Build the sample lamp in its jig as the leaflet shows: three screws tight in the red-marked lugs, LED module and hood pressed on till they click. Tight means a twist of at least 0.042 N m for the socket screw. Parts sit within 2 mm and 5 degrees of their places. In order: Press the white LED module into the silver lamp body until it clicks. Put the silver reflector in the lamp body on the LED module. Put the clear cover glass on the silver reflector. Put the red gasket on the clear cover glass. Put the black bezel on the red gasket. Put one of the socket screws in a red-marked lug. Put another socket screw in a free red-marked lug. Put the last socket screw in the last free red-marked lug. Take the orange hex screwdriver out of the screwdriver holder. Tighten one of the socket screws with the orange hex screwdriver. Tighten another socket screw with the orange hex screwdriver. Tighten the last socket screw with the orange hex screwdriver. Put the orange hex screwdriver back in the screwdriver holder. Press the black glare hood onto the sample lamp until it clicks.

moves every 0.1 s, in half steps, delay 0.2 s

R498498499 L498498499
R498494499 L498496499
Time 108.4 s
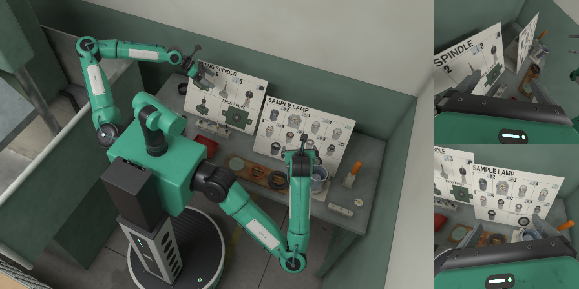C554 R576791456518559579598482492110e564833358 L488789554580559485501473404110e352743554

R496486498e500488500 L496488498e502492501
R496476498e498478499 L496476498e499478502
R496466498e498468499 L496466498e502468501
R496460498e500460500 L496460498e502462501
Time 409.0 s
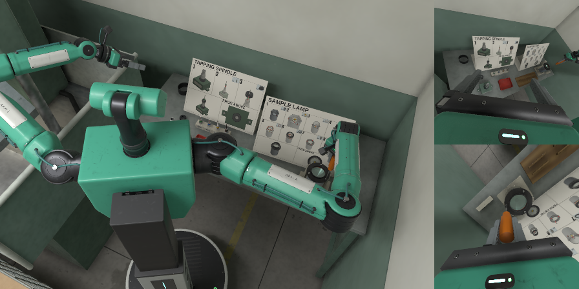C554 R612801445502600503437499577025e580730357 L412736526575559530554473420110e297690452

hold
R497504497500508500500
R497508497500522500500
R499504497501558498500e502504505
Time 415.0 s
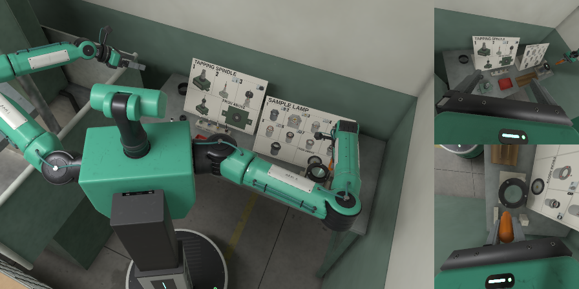C554 R612801445504600500507500600025e581730358 L412737526575559530554473420110e297691452

R497500497500398500500
R499496497500436500500
R499496497500478500500
hold
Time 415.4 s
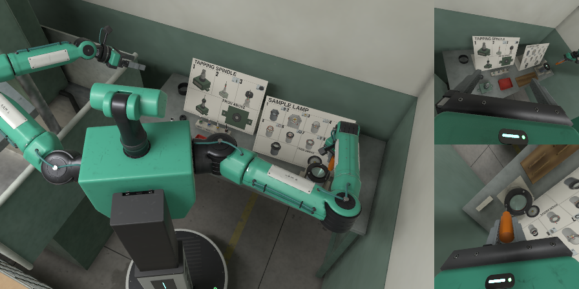C554 R612801445502600503436500577025e580730357 L412736526575559530554473420110e297691452

hold
R498502499500510500500e502510501
R498506499500524500500
R498504499501556498500
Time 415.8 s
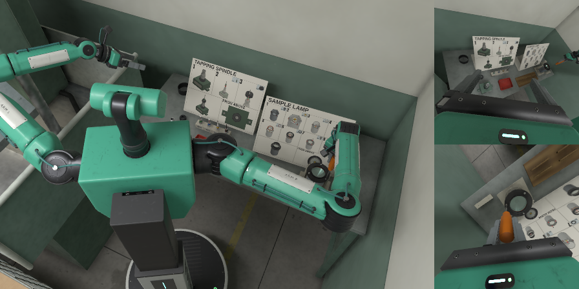C554 R612801445502600502434500575025e580729357 L412736526575559530554473420110e297690452

R497502497501590498500e503502508
R499500497503606499500
R499500497503608499500e504508506
R498500499503608499500
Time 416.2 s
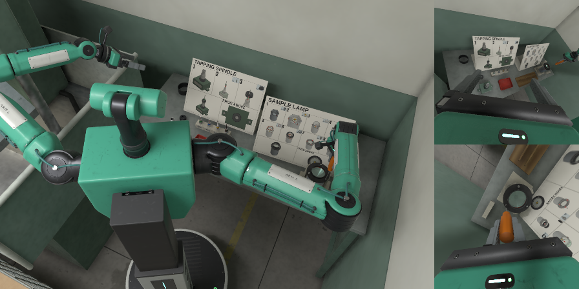C554 R612802445503600501479500598025e581730358 L412737526575559530554473420110e297691452

R499498497500500500500e500500500 L499498497
hold
hold
hold
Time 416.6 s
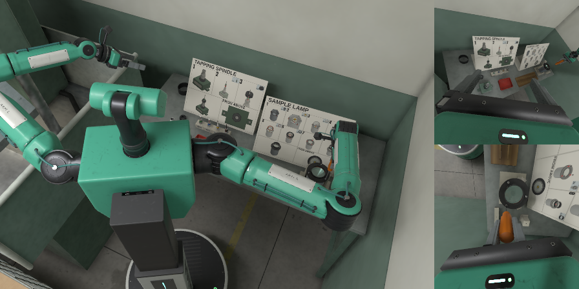C554 R612802445503600499511500599025e581731358 L412736526575559530554473420110e297690452

R499498497
hold
R501484498500502500500
R504464500500508500500
R517456505503532499500
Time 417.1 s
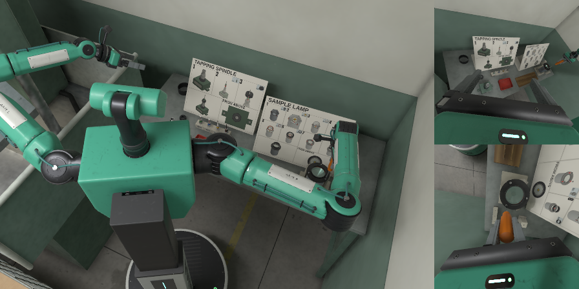C554 R612802445503600500510500600025e581731358 L412736526575559530554473420110e297690452

R534458512503564499500e511500520
R548466520502584501500e520506536
R555476525502590501500e523502544 Le502498501
R559486524500594500500e523500549
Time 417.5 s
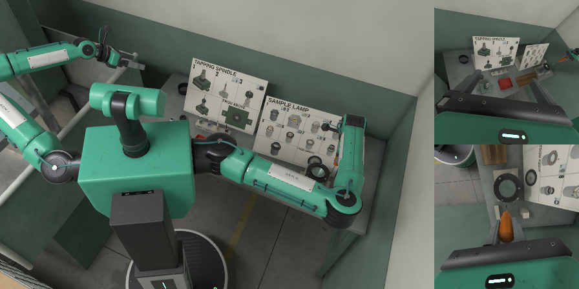C554 R617793447502600500542499591025e582730360 L412736526575559530554473420110e297690452

R562490523501596498500e521504548
R560496523501596498500e521504550
R556502521501594498500e518498551
R551516519501594498500e517502548
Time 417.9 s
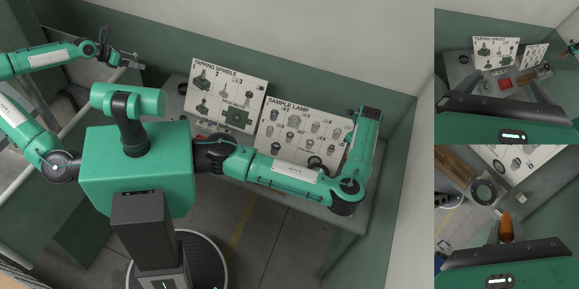C554 R631791453500600499591500541025e587731370 L412736526575559530554473420110e298690452

R540534514501594498500e515508543
R531548513499594497500e512506539
R527558509499594497500e512506539
R525558508498592499500e510504539
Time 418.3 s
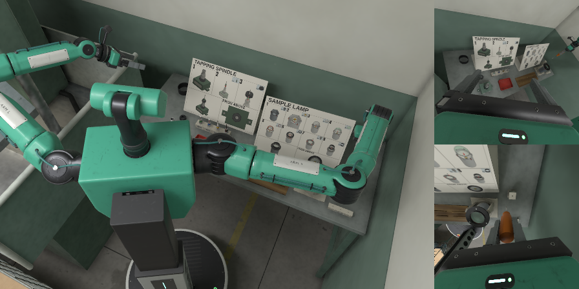C554 R641797457498600499595501470025e590731380 L412736526575559530554473420110e297690451

R523554507498590499500e510504543
R517548507499568497500e509504536
R508540501499538497500e506504526
R501524498500516500500e503506514 Le500502504
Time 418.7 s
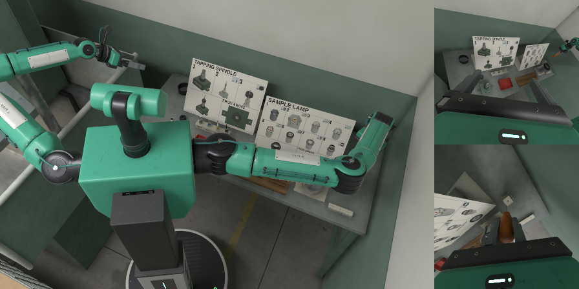C554 R647810460496600498555501417025e592732389 L412736526575559530554473420110e297690451

R499508497500506500500
hold
hold
hold
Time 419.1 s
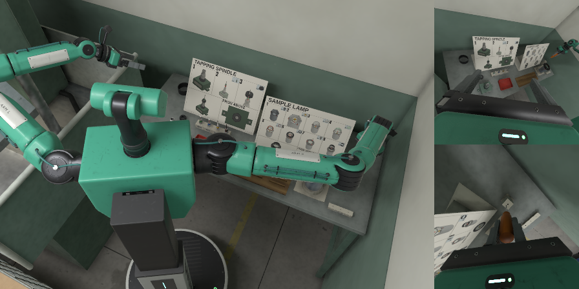C554 R648815460496600498545500411025e593733392 L412736526575559530554473420110e297691451

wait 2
R498496495
R499498491
R500498489
R499502491
R498504495
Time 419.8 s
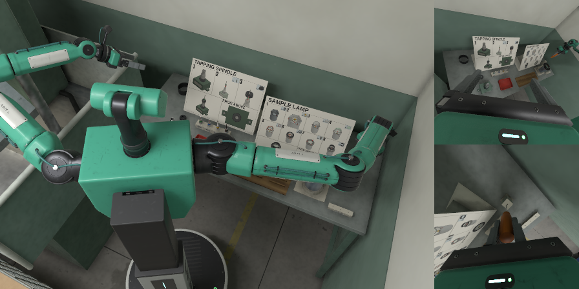C554 R648815459497600498545500411025e593733392 L412736526575559530554473420110e297691451

R499506497
R498506499
R496506498
R496506498
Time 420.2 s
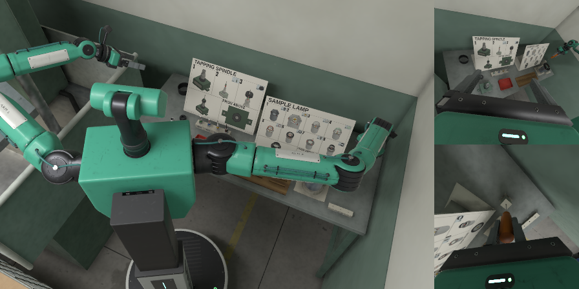C554 R649816459497600498545500411025e593733392 L412736526575559530554473420110e297691451

R499506497
R499506497
R497506497
R497504497
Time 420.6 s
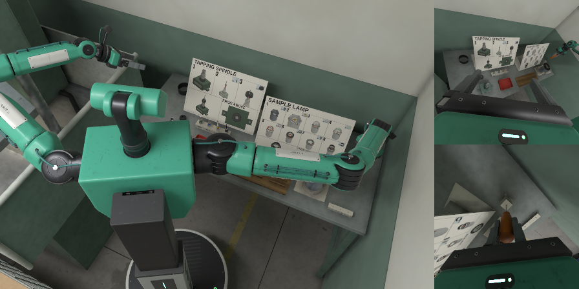C554 R648818459496600498545500411025e593733392 L412736526575559530554473420110e297691451

R499502497
hold
hold
R497514497
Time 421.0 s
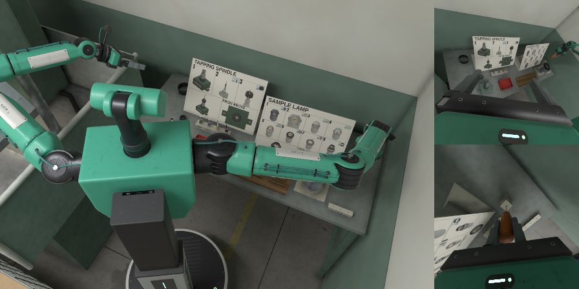C554 R649820459497600498545500411025e593733393 L412736526575559530554473420110e297691451

R497532497
R498538499
R498538499
R499536497
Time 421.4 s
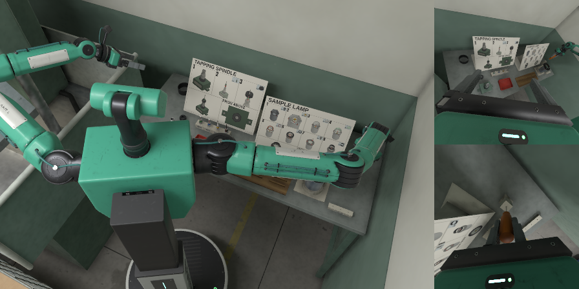C554 R648824458496600498545500411025e593734395 L412736526575559530554473420110e297691451

R497528497e500510515
R497514497
R499502497501498498519
hold
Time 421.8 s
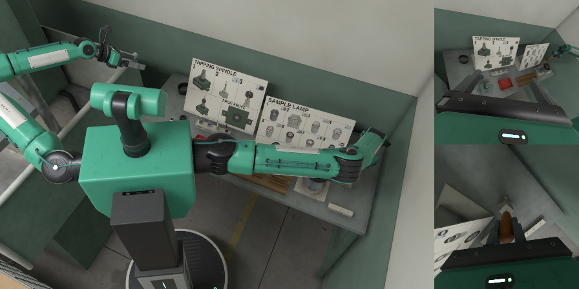C554 R648833459497600498545500411025e594735399 L412736526575559530554473420110e297691451

R496496498500500500500
hold
hold
hold
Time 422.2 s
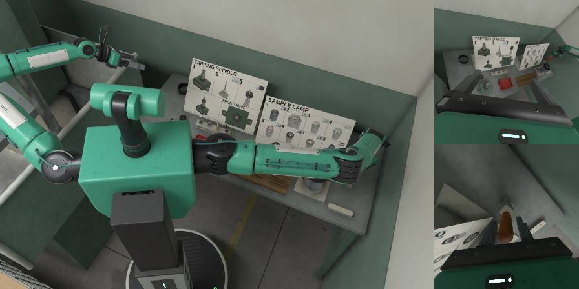C554 R648833459497600498545500411044e594735399 L412736526575559530554473420110e297691451

R499492497
R499472497
R499450497
R497436497
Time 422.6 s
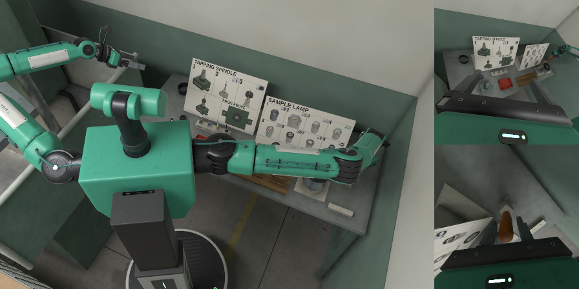C554 R649832459497600498545500411044e594735399 L412736526575559530554473420110e297691451

R496430498500500500509
R490426503501502498500e496496472
R479428509502502494510e495496465
R448448522505502493500e494496463
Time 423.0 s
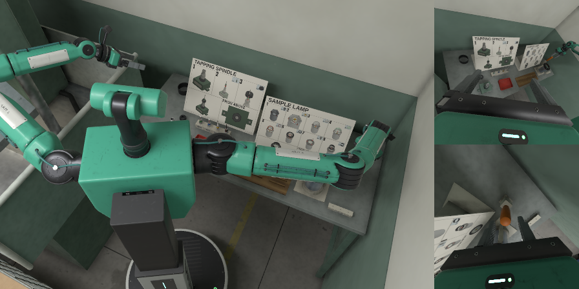C554 R648818459497600498545500411053e593733393 L412736526575559530554473420110e297691451

R415472532505502493506
R400484539503502493500
R398486542503502493506
R398488542505502493500e499498493
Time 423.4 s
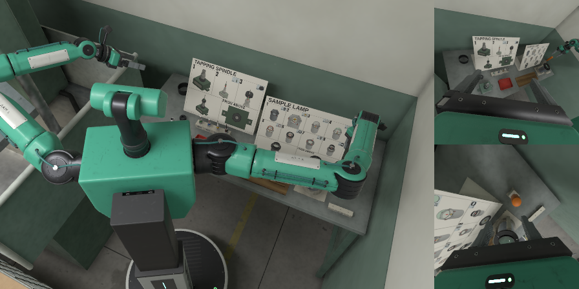C554 R635809464503600501544500410065e591732384 L412736526575559530554473420110e297691451

R399488541505502493505e500502500
R400490539505502493500e503500510
R399492541505502493506e505498524
R398492542505502493500e508500529
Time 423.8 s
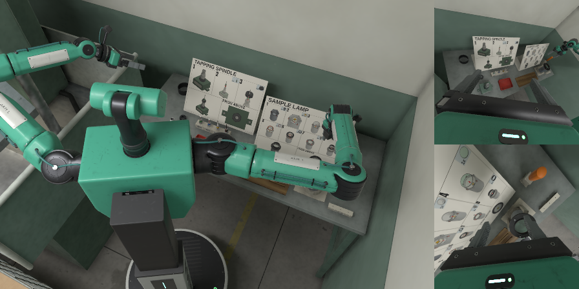C554 R613807474509600503542499409076e591731383 L412736526575559530554473420110e297690452

R401494541503502493506e509502541
R401496541503502493500e511504548
R400498539505502493504
R399496541505502493500
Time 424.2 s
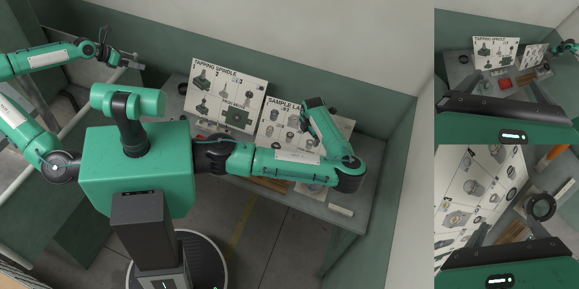C554 R592806483515599506541499409088e592731389 L412736526575559530554473420110e297690452

R401496541503502493500
R401496541503502493500
R399496541505502493500
R402496540505502493500
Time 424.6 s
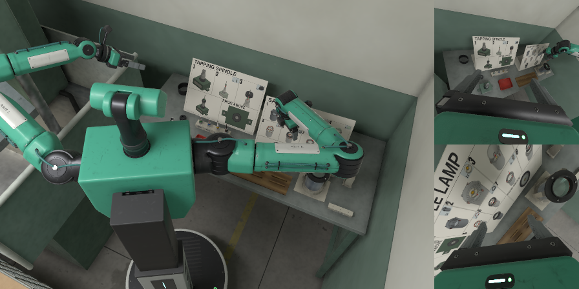C554 R570806493521598508539499408092e594731403 L412736526575559530554473420110e297690452

R402496540505502493505
R400496539503502493500
R399496541503502493500
R399498541505502493500e463508621
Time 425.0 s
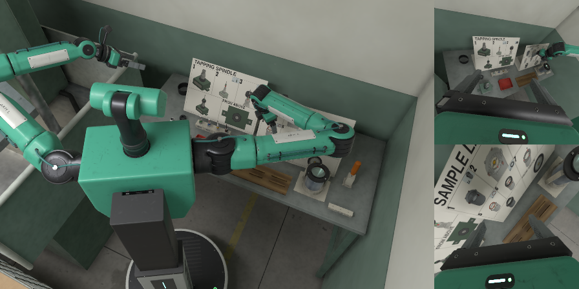C554 R548806502526596510537500407097e593734424 L412736526575559530554473420110e297690451

R400498539505502493500
R400494537504502491500
R400496537504502491503
R403496536505500493500e431510606
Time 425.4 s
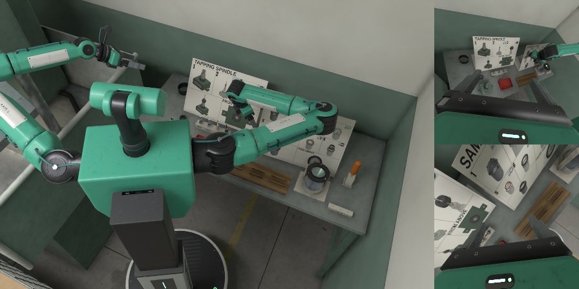C554 R526806511532594512536500407097e586736449 L412736526575559530554473420110e297690451

R408496534505500493494e428504596
R427496526504502495500
R449498518502502496500 L500498496
R475498507
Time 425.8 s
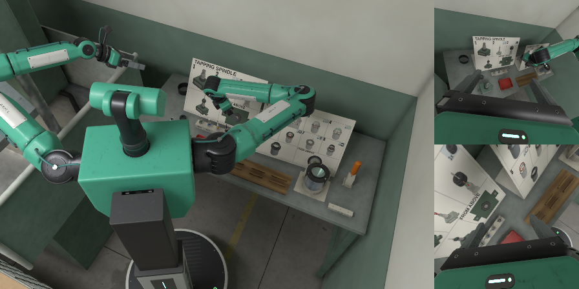C554 R506805519537592514535500406094e571738473 L412736526575559530554473420110e297690451

hold
R502498496
hold
hold
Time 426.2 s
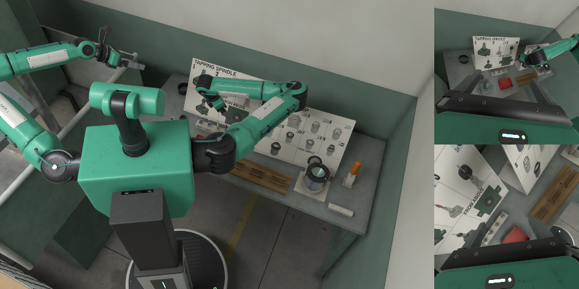C554 R501805521539591514534500406094e565739479 L412736526575559530554473420110e297690451

hold
hold
hold
R502498496
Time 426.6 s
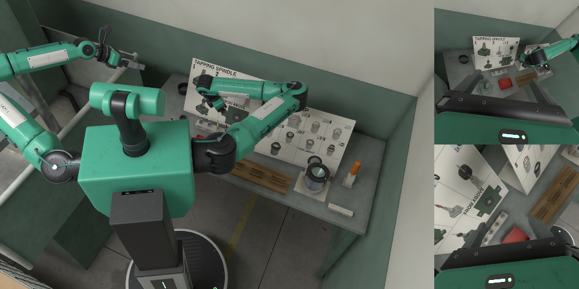C554 R501805521538591514534500406094e565739479 L412736526575559530554473420110e297690451

hold
R501500498
hold
hold
B501501501
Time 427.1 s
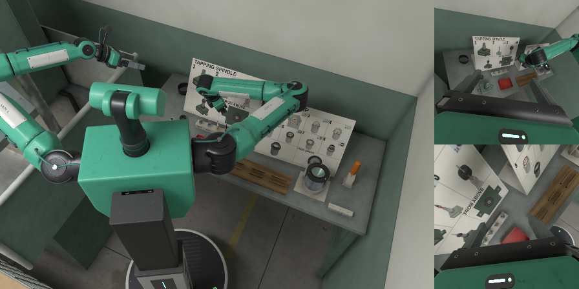C554 R502805521538591514534500406094e565739479 L412736526575559530554473420110e297690451

B507506506
B517516516
B528526526
B536533533
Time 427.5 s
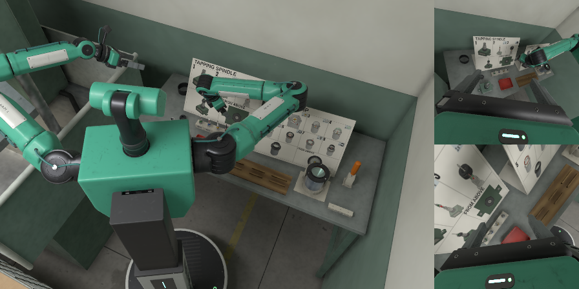C554 R500806522538591514535500406094e563739481 L411736526575559531554473420110e296690451

B538536536
B536534535
B529527528
B518517518
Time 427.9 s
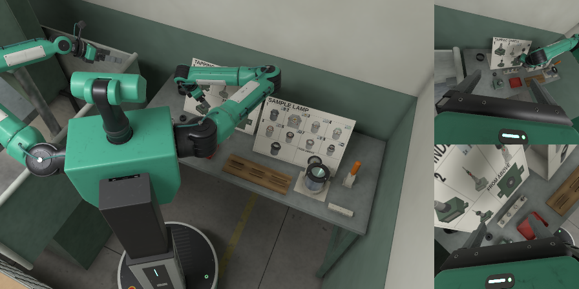C554 R471806542537591517543499410094e538739506 L381737538572559538561472426110e275691451

B506507507
hold
hold
hold
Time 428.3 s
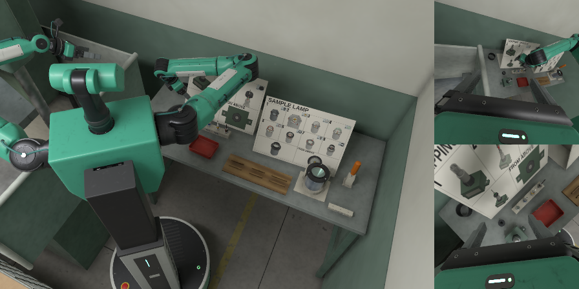C554 R453805550536591519548499412094e524739518 L363736541570558542565472429110e263689449

hold
R493498501
hold
hold
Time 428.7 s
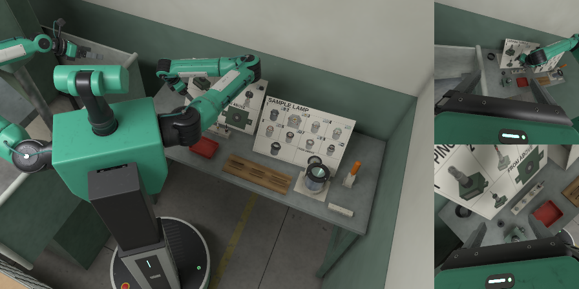C554 R454806550536591520548500412094e523739518 L365736541569559542565473429110e263690449

hold
hold
R494512519
R489526543501502498500
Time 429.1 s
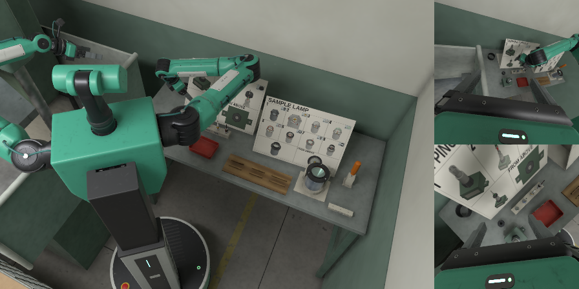C554 R454805550536591520548500412094e523739518 L365736540569559542565473429110e263690449

R484534565
R481536579501502498500
R481528587503502499500
R479516593503502499500e444502531
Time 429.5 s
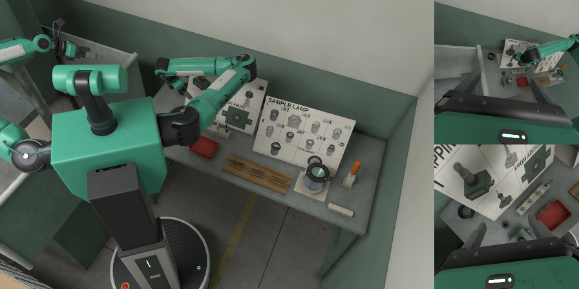C554 R452810559537591519547499412094e519741521 L365736541569559542565473429110e263690449

R478506595503502499500
R478498597503504499500
R478502595
R478510595503502497500
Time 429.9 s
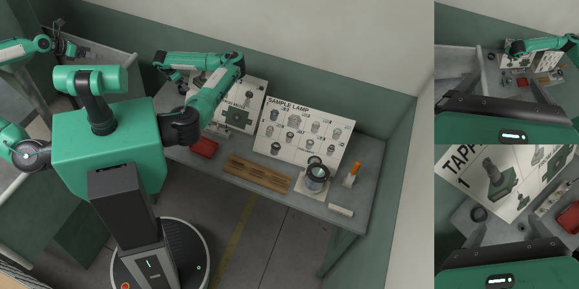C554 R448815579538591519545499411094e507743528 L365736541569559542565473429110e263690449

R480526591503502497500
R481540583503502499500
R485560567503502499500
R488574549503502497500
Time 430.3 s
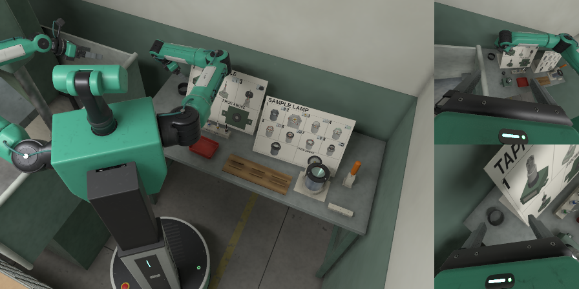C554 R443819600540590518543499410094e492746533 L365736541569559542565473429110e263690449

R493582527
R496580509504500500500
R501566498
R502546496502500501500
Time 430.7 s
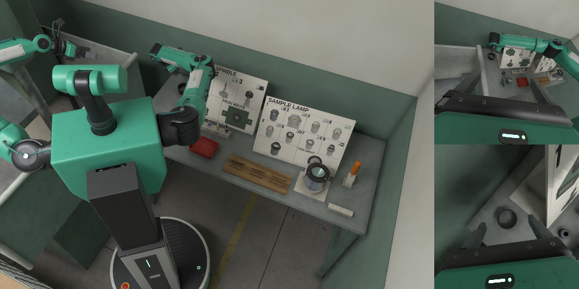C554 R440835611541589517541499409094e476755535 L365736541569559542565473429110e263690449

R502524496
R501506498
hold
hold
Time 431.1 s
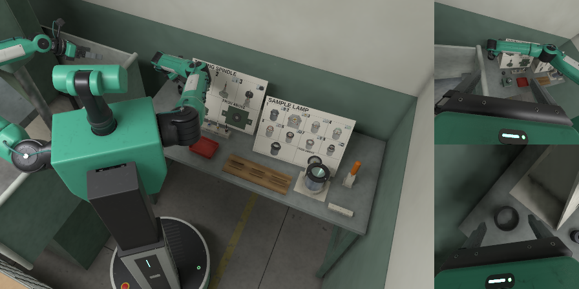C554 R440846611541589518540500409094e471761533 L365736541569559542565473429110e263690449

hold
R508512501500500500503
R515528506
R513532505500500500495
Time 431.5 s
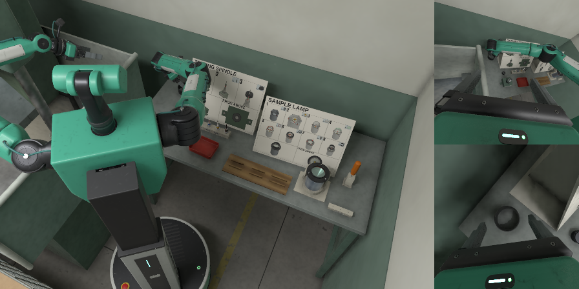C554 R440847612541589518541500409094e471761533 L365736541569559542565473429110e263690449

R507526503
R503522499
R502520496
R502512496
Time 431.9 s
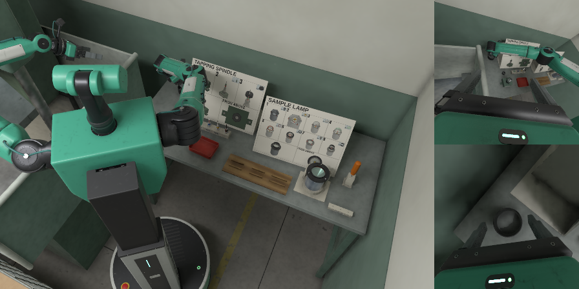C554 R443854613541589518540500408092e468765532 L365736541569559542565473429110e263690449

hold
hold
hold
R503510499
R503524499
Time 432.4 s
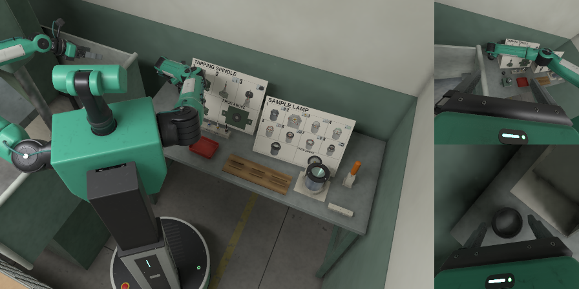C554 R443856613541589518540500409092e466767532 L365736541569559542565473429110e263690449

R502528496
R502524496
R502512496
hold
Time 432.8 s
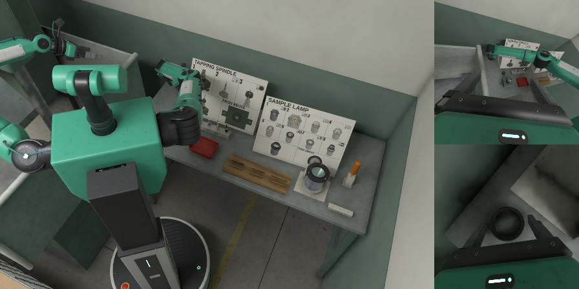C554 R443862613541589518540500408092e463770531 L365736541569559542565473429110e263690449

hold
R502498496500500500460
R502498496500500500460
R502498496500500500460
R502496496500500500460
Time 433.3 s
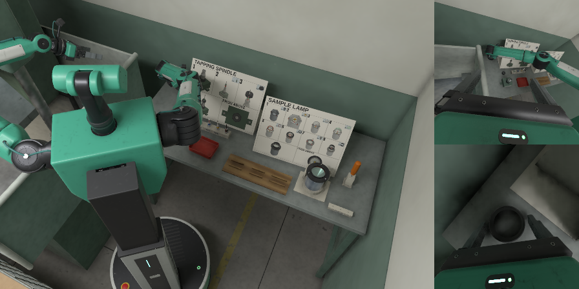C554 R443863613542589518540500408092e461771530 L365736541569559542565473429110e263690449

R502496496500500500490
R502496496500500500490
R502496496500500500490
hold
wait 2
